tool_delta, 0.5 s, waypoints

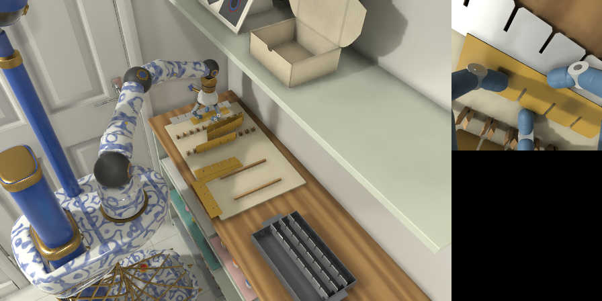R -101 1113 1292, -10 99 0, 89 9 45, 45, tips 0 -29 132, 28 14 133, -28 15 133. Base. Camera 1126, -1 72 70, 100 1 0

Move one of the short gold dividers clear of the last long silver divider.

R501499494501500500483t500503499i493498497m507497497 B500500500
